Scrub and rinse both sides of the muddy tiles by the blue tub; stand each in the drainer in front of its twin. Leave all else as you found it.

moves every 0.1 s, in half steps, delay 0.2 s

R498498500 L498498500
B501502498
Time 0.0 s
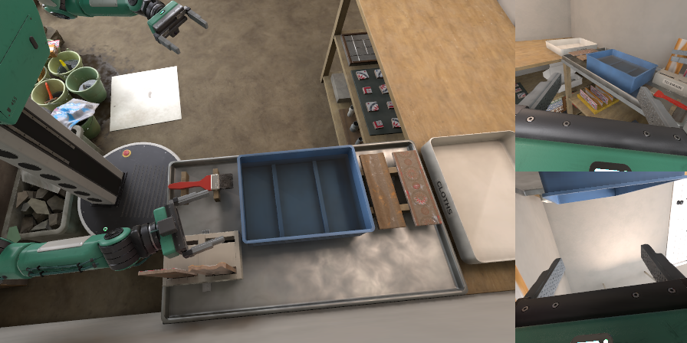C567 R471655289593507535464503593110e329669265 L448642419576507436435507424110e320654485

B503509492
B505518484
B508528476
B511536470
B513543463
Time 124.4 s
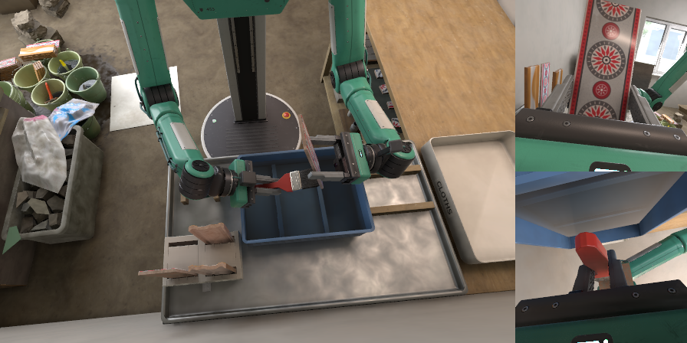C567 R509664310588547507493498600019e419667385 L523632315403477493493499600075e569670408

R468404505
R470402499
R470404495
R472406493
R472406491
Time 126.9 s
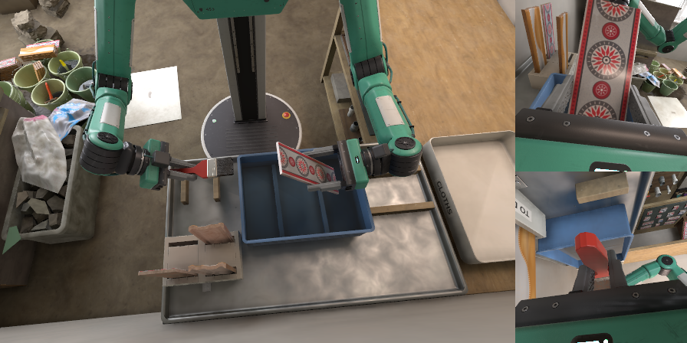C567 R453663319574567506493499600019e383663394 L524650313403523493492499600075e584665406

R496598508500500504500 L506550498503500464500
R504584504 L504550498503500464500
R504568502 L504552498505500464500
R504546502 L500556500505500464500
R502528502 L498558500503500464500
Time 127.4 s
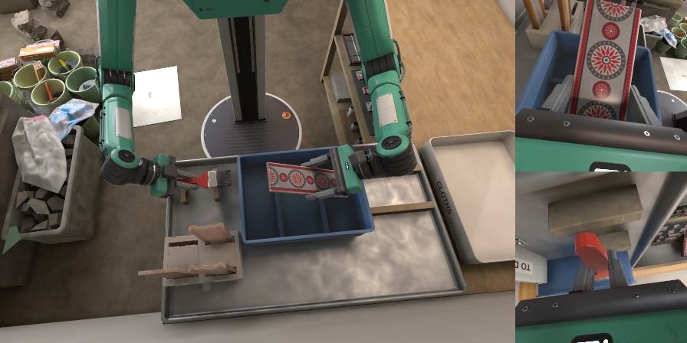C567 R450687321570571506493498600019e382666404 L525663312415553493491499600075e591660403

R500514502 L494562500503500464500
R498508502 L494564500503500464500
L494564502503500470500
R500498502500500500540 L494562502501500476500
R500498502500500500540 L498552500499500486500
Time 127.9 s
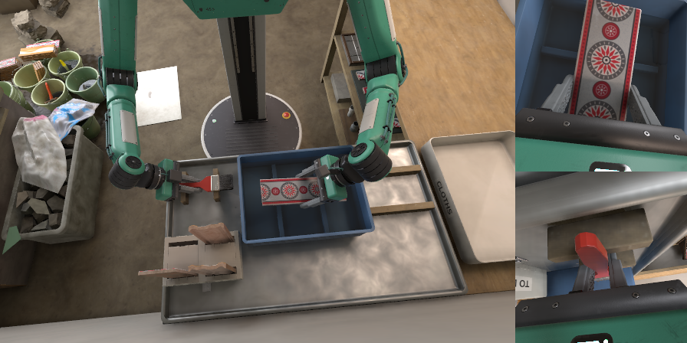C567 R450695321570571506493498600019e383667406 L524682311441580496492499600075e592657399

R500498502500500500540 L502544502
R500498502500500500531 L516528505
L526516505
L518508503
R500496502 L500502502
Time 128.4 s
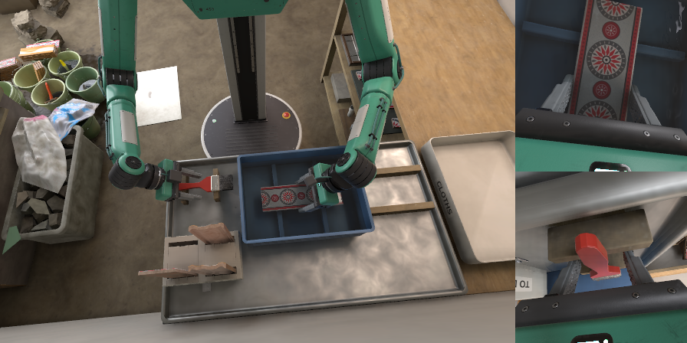C567 R450695321570571506493498600070e383667406 L526695312448585496492500600075e590658399

R494484502 L474498499
R488468500 L458496498
R478444499 L460496500
R468422497 L476498499
R450420490500500494500 L508498502500500500500
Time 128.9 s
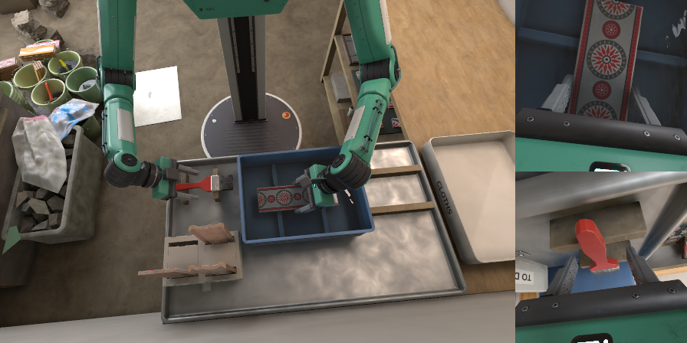C567 R448690321570571506493498600070e382666406 L521696311448585496492499600075e588659398

R433428483500500488500 L538498506
R421442477501500484500 L552498508
R415454473501498482500 L544498506
R409460472501498480500 L508496502
R409460472501500480500e463468479 L474498499
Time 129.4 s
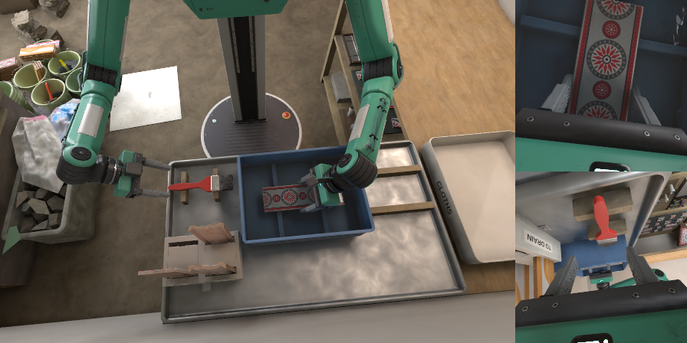C567 R431672317576564506493499600070e374661402 L528696312448585496491499600075e590659400

R409460472501500480500e455460478 L452498496
R409458472501500480500e449450476 L452496498
R415462475501500482500e455452474 L478496501
R423464477499500484500e463456473 L504498502
R455476488e479472481
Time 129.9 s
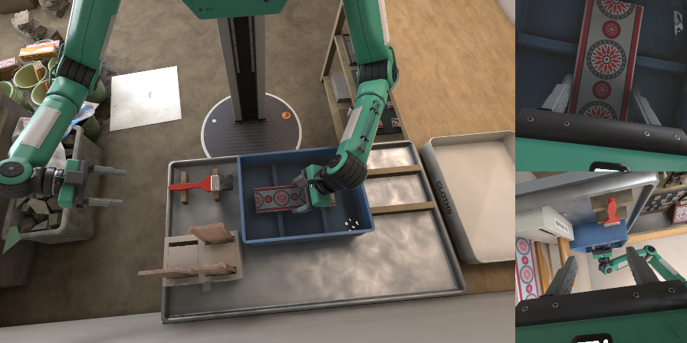C567 R406661309587548507492499600070e362651397 L520695311448586496492499600075e587659398

R488492498500500498500e494488492
R502498502
hold
R500498502 L506498504
R490494498500500498500 L524498505
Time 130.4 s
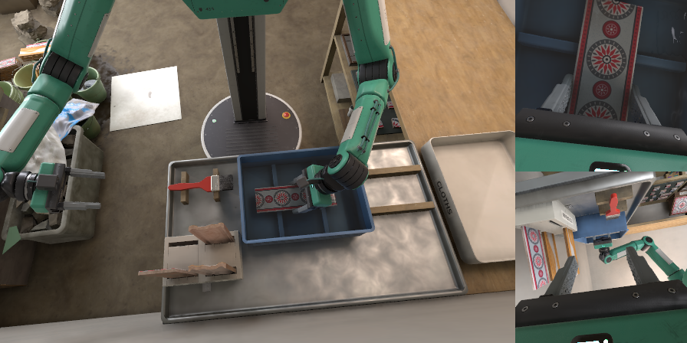C567 R397657306590543507492500600070e357645394 L521696311448585496492499600075e587659398

R482488495500500496500e492486488 L540498506
R486490497e490486490 L538498504
Re496494494 L518498503
L488496500
L464496497
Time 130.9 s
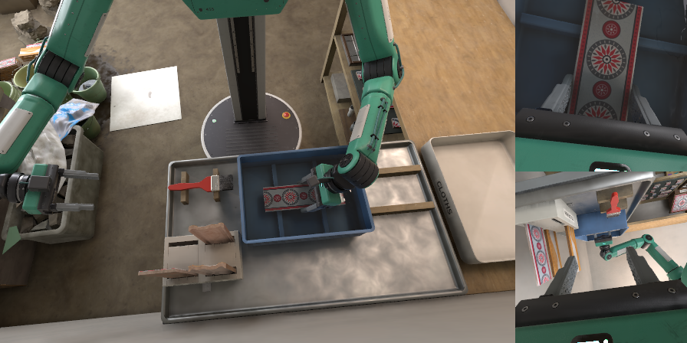C567 R394656305591541507492500600070e355643393 L527696312448585496492499600075e590659400

L452498496
L460498498
L496498502
L534498507
L554498508
